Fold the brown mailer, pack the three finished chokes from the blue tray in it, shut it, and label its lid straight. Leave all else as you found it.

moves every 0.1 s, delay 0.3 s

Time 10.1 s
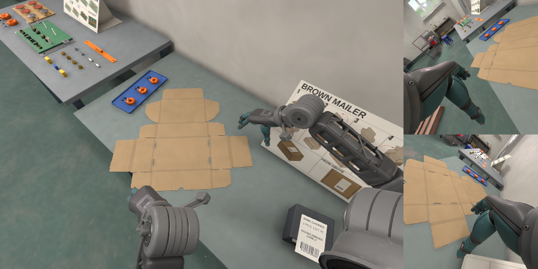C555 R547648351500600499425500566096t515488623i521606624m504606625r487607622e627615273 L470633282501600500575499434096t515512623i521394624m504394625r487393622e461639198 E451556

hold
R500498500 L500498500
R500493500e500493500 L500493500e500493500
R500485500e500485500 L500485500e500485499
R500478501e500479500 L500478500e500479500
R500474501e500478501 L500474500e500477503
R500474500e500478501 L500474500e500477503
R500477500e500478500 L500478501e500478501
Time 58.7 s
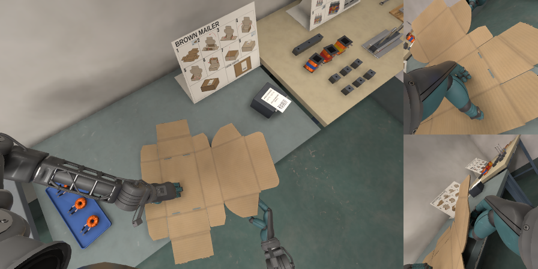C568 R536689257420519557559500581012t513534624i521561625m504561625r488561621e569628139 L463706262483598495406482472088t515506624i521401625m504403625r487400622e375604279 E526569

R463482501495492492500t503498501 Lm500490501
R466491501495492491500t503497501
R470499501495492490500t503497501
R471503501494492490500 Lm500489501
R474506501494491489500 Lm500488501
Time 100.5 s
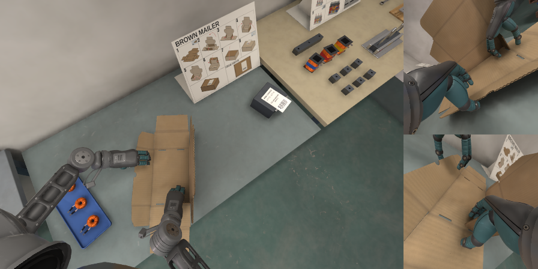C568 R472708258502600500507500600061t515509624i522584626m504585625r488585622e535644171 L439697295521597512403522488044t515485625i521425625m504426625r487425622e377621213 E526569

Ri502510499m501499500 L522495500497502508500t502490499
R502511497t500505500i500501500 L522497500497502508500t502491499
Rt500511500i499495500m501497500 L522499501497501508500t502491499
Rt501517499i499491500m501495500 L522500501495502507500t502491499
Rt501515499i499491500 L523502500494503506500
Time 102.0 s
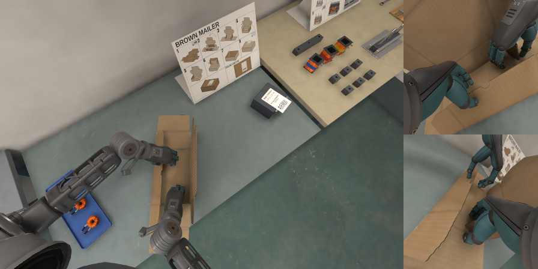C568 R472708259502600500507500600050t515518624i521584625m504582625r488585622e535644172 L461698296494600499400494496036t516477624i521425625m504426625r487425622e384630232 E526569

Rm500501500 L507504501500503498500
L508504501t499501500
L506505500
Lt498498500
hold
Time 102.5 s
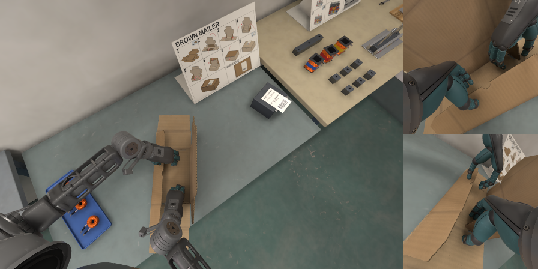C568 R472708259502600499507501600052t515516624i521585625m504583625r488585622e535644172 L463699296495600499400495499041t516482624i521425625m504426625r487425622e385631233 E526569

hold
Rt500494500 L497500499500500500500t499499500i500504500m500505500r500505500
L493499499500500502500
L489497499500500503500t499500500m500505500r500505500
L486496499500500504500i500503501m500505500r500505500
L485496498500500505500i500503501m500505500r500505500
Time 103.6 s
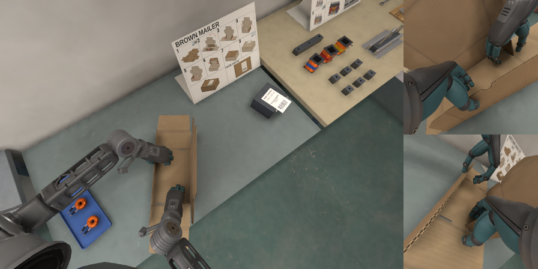C568 R472708259502600500507500600054t515515624i521585625m504583625r488585622e535644172 L455696296486599499401486499034t515484625i521433626m504436625r488435622e380628234 E526569

L491500499499500503500i500506500m500505500r500505500
L492501499i500506500m500505500r500506500
L493502501i500507500m500505500r500506500
L494503504i500506500m500505500r500505500
L497502503t500492499i500503498m500501499
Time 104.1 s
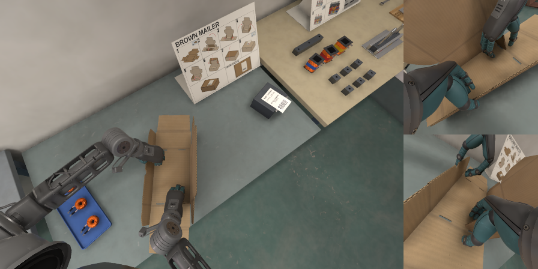C568 R472708259502600500507500600054t516515624i521585625m504583625r488585622e535644172 L449696296479598499402478499025t515483624i521442626m504444626r487443622e378626234 E526569

L499501500t501481497i500508496m500504498
Lt502470492i499513493m500507496r500504500
Lt503468489i499515493m501509496
hold
Lt503476490i499515493m501509496r500502499
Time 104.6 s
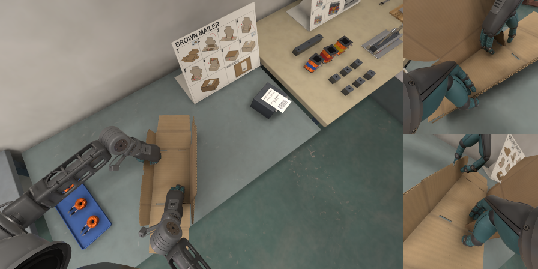C568 R472708259502600500507500600054t515515624i521585625m504583625r488585622e535644172 L446697298478598499402478499006t516472623i521452623m504450624r487449622e377625235 E526569

Lt503476490i500516493r501506497
Lt503475490i499517493m500510496
Rt500508499i500493500m500494500r500490500 L501501499r501504498e503503498
Rt501520497i500486499m500491499 L504502499
R501499493t502531493i500480498m500487498 L504502499
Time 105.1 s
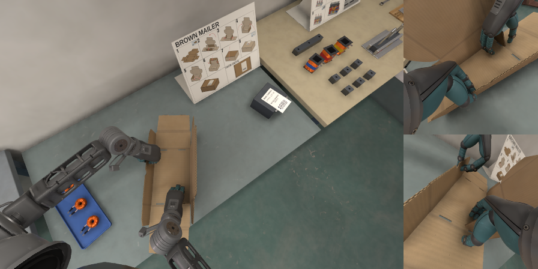C568 R472708259502600500507500600054t516515624i521585625m504583625r488585622e535644172 L447697298479598499402479499000t516467623i521454624m504453624r487454621e377625235 E526569

R499479493t502529492i499478498 L502502499t503472489r500501500
R495458495t502520493i499482497m500491499r500495500
R494447500t501512496i500489498m500491499r500492500
R492452495501499500500i500491498m500491499r500492500 L501502496500499501500
R488459485504497500500t500506499m500493500r500493500 L503501490500496500500
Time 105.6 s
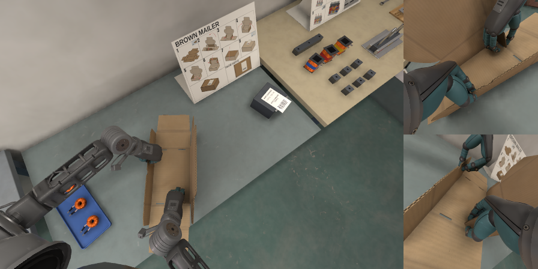C568 R472702257503600498507502600008t517545617i521565623m504571623r488575622e534644170 L448696298479598499402479499000t516468623i521456624m503454624r487454621e378626235 E526569

R485474474508495500500t497477508i500507503m500504503r500499500 L505500485500495500500
R483490467511494501500 L505501484500494500500
R488500477508496501500 L504501491
hold
hold
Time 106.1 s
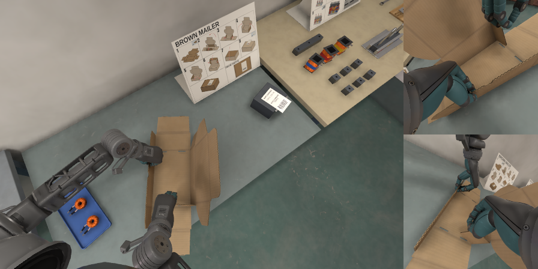C568 R466682251502600506502494600007t516541621i521562624m504564624r488566622e535643163 L450696294479598498402479494000t516468623i521455624m503454624r487454621e379626230 E526569

L500501500
hold
R500500499 L500500499
R499500496502499500500 L501500498500499500500
R496501489504498500500 L503500495501498500500
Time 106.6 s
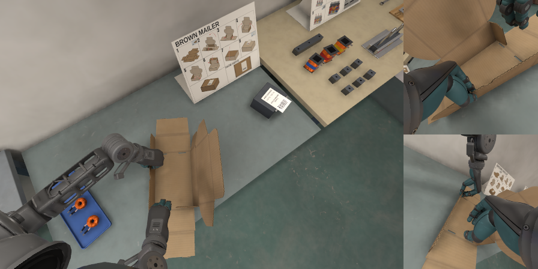C568 R464682247501599511499489599024t515527624i521566625m504567625r488567622e536642161 L450696292479598497403479492000t516468623i521455624m503454624r487454621e379626229 E526569

R489502477508496501500 L505500491501496500500
R483502467512493502500 L506501487500495500500
R481503461514492502500 L506502485500494500500t502472488i498515491r501500500
R480503461514492502500 L506502487500495500500
R480503461513492502500 L503505492
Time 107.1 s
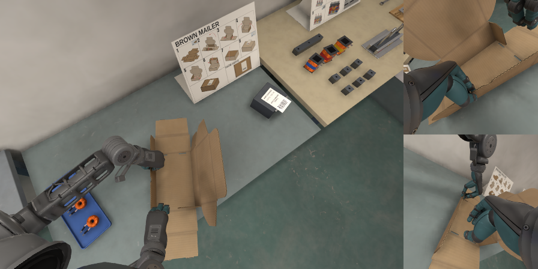C568 R459682239499598522494478597024t515527624i521566625m504567625r488567622e541641157 L452696289479598497403479487000t516468623i521455624m503454624r487454621e380627225 E526569

R482503466512493502500 L500508497m502508495
R490502480 L499510499500500500500
R497501493502499500500 L499511498
Li499513494m500506497r500504498
R501500500500500500500
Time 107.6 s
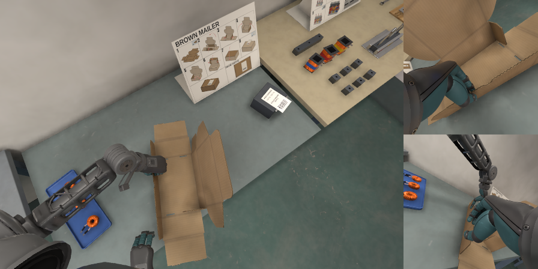C568 R450683223492591541484458589024t515527624i521566625m504567625r488567622e545639151 L454697286480598496404479482000t515468623i520456623m504455624r488454622e381627222 E526569

L498509498
hold
hold
hold
hold
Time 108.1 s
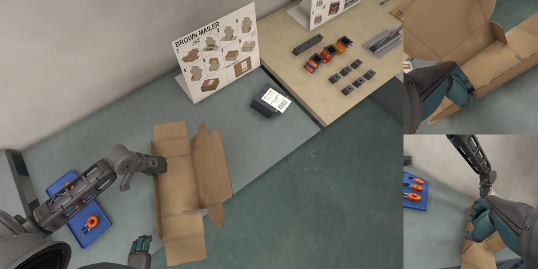C568 R450683222492591542484458589024t515527624i521566625m504567625r488567622e545639151 L454697286480598496404480482000t515469623i520458623m503456623r488456621e381627222 E526569

R501500500
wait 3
R501516498e501503506
R501533498e499504511
R502542499e496504512
R502538499500501500500e495503510
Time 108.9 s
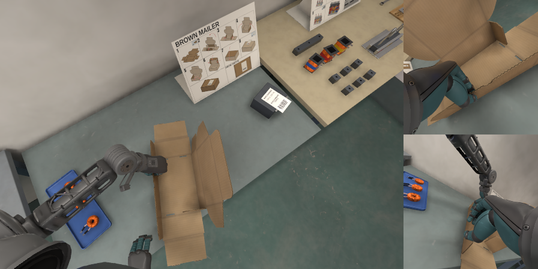C568 R451688222493591542484458589024t515527624i521566625m504567625r488567622e545639152 L454697286480598496404480482000t515469623i520458623m503456623r488456621e381627222 E526569

R507524500
R511509501
R519502501
R526502502
R529502506
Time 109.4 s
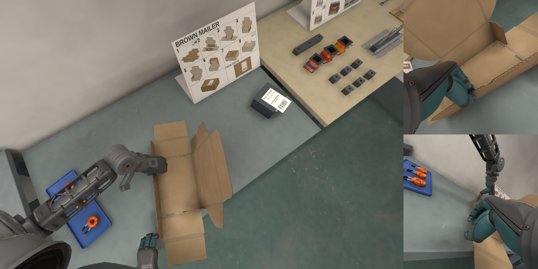C568 R454701223493591542485457589024t515527624i521566625m504567625r488567622e545641156 L454697286480598496404480482000t515469623i520458623m503456623r488456621e381627222 E526569

R527502513
R522502519
R517502524
R511502526498500500500e506503513
R506501527496500500500e501504515
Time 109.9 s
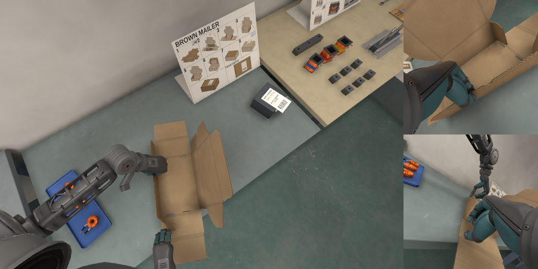C568 R466702228493591542484458589024t515527624i521566625m504567625r488567622e556640156 L454697286480598496404480482000t515469623i520458623m503456623r488456621e381627222 E526569

R502500523495500499500
R500500518495500499500
R498500516495500499500m499500500
R498501517495500499500
R495501516496500500500
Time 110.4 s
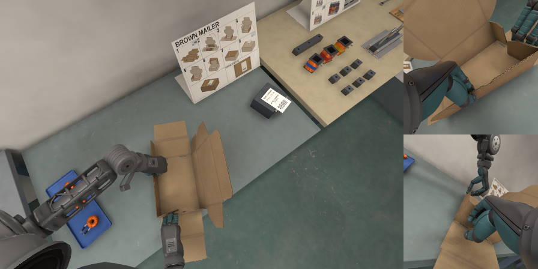C568 R469702240494593536484464592024t515527624i521566625m504567625r488567622e556642162 L454697286480598496404480482000t515469623i520458623m503456623r488456621e381627222 E526569

R495502515
R496501509499500500500i500501500
hold
Ri501502500
hold
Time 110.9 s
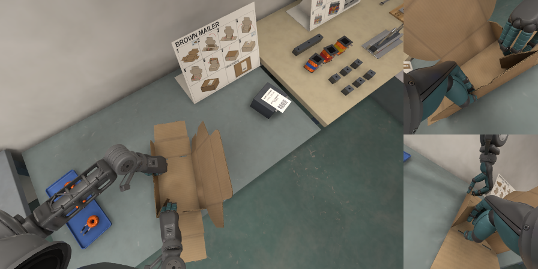C568 R467703248494595531484469594024t515527624i521566625m503567625r488567622e553643167 L454697286480598496404480482000t515469623i520458623m503456623r488456621e381627222 E526569

R499500499
R498500501
hold
R504498493501500500500i500500501
R510497483503500500500
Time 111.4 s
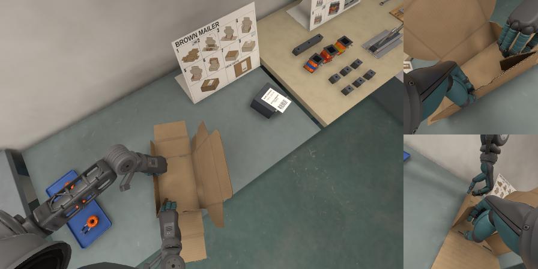C568 R466703249494595531484469594025t515527624i522567625m503567625r488567622e552643167 L454697286480598496404480482000t515469623i520458623m503456623r488456621e381627222 E526569

R510497476506500501500
R507498474507500501500i499500500
R503497470506500501500i499500500
R501497466505500501500
R500498476
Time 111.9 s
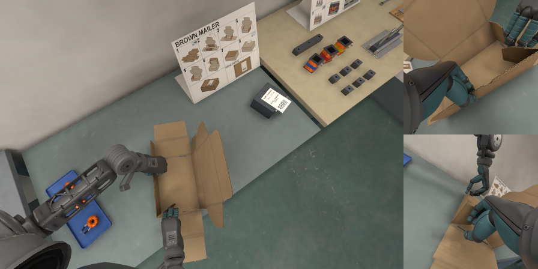C568 R470701239493592539484461591025t515527624i521567626m503567625r488567622e557641162 L454697286480598496404480482000t515469623i520458623m503456623r488456621e381627222 E526569

Ri500499499
hold
R501501500
hold
hold
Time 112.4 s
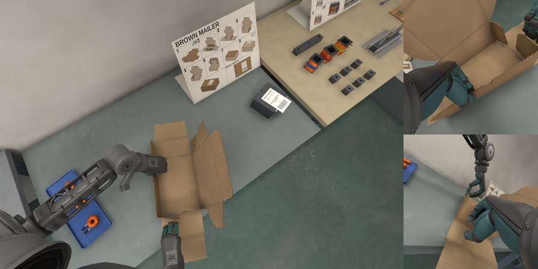C568 R470700232492591542485458589024t515527624i521566625m503567625r488567622e559639157 L454697286480598496404480482000t515469623i520458623m503456623r488456621e381627222 E526569

R501502516498500499500e499504511
R501503531496500499500
R499503534494500499500
R496503524493500499500m501500500
R492502520494500499500
R490502519495500499500
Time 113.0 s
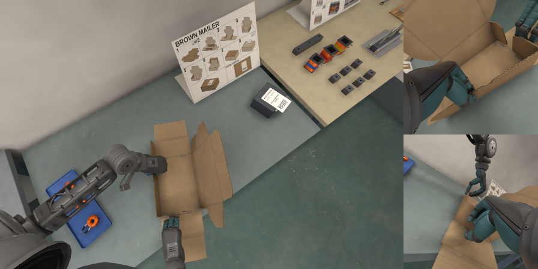C568 R470701240493592538484461591024t515527624i521566625m503566625r488567622e557641162 L454697286480598496404480482000t515469623i520458623m503456623r488456621e381627222 E526569

R490502515
R491502509i501501500
R493501505i501502501
R494500503
hold
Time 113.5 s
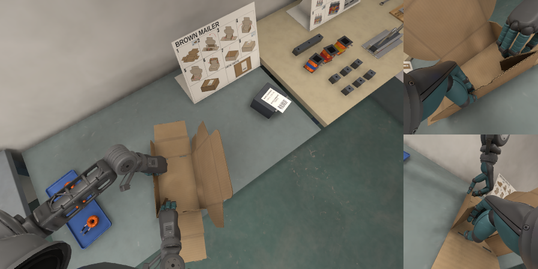C568 R465703250495595531484469594024t515527624i521566625m504566625r488567622e550644168 L454697286480598496404480482000t515469623i520458623m503456623r488456621e381627222 E526569

R499500500
hold
hold
hold
R502500497i500499499
R509499490501500500500
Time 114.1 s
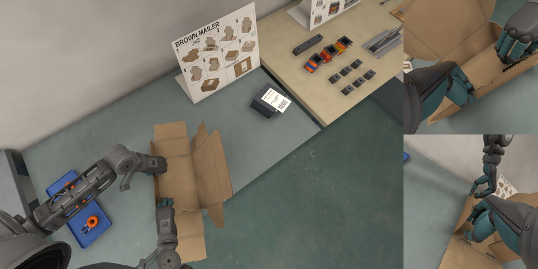C568 R464703251495595531484469594025t515527624i521568626m504566625r488567622e549644169 L454697286480598496404480482000t515469623i520458623m503456623r488456621e381627222 E526569

R516498482502500500500
R516498476504499501500
R511498475506500501500
R505497474507500501500
R501496476506500501500
R501497484504500501500
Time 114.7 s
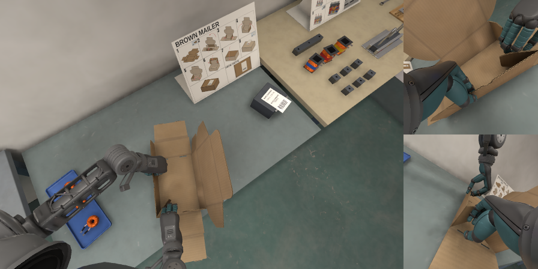C568 R469702244494594535483465592024t515527624i521566625m504566625r488567622e556642163 L454697286480598496404480482000t515469623i520458623m503456623r488456621e381627222 E526569

hold
hold
R500501499
hold
R500500499e501503502 Le501504498
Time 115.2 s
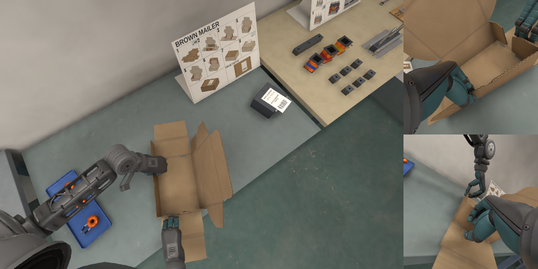C568 R470700237492591542484458589024t515527624i521566625m504566625r488567622e558640159 L454697286480598496404480482000t515469623i520458623m503456623r488456621e381627222 E526569

Re502508501 Le500507498
Re503511498 Le498510499
R501500499e502511497 Le498510499
Re501508498
hold
hold
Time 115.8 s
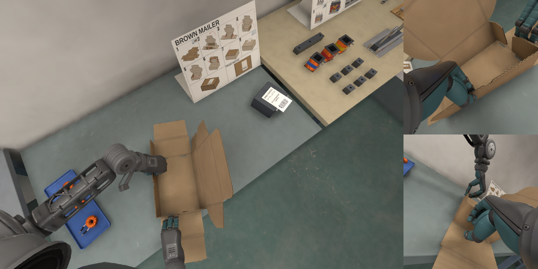C568 R470696237492591542484458589024t515527624i521566625m504566625r488567622e559640158 L454693286480598497404480482000t515469623i520458623m503456623r488456621e380626221 E526569

R501501496500500499500t500498500i500502500m500502500r500502500
R504500480501500497500t500486500i500514500m500514500r500514500
R508499463502500493500t500482500i500517500m500515500
R512501456503499483500i500514500m500514500r500512500
R514504460506499474500r500507500
